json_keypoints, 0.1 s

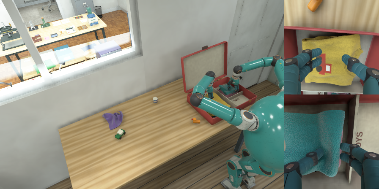R 486 -167 70, 1 0 -100, -100 0 -1, 32, tips 0 -25 146, 12 24 147, -12 24 147. L 469 175 166, 1 0 -100, 100 0 1, 40, tips 0 29 146, 12 -28 147, -12 -28 147. Base. Camera -366 1136 1334, 68 -31 -67, -48 -87 -9
{"right": {"points": [484.1, -166.5, 190.3, 511.6, -166.8, 70.7, 459.5, -166.8, 70.0], "thumb": [0.0, -25.2, 145.8], "index": [11.5, 24.0, 146.6], "middle": [-11.5, 23.9, 146.6]}, "left": {"points": [467.9, 174.2, 286.1, 498.9, 174.5, 166.4, 438.8, 174.7, 165.9], "thumb": [0.0, 29.4, 145.5], "index": [11.5, -27.6, 146.9], "middle": [-11.5, -28.1, 146.9]}, "base": [0.0, 0.0, 0.000]}

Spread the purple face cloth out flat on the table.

{"right": {"points": [484.1, -166.5, 192.6, 510.6, -166.9, 72.9, 460.5, -166.9, 72.3], "thumb": [0.0, -24.1, 145.1], "index": [11.5, 23.5, 146.4], "middle": [-11.5, 23.5, 146.2]}, "left": {"points": [467.9, 174.2, 286.1, 498.9, 174.5, 166.4, 438.7, 174.7, 165.9], "thumb": [0.0, 29.5, 145.7], "index": [11.5, -27.5, 147.0], "middle": [-11.5, -28.0, 147.0]}, "base": [0.0, -0.1, 0.000]}
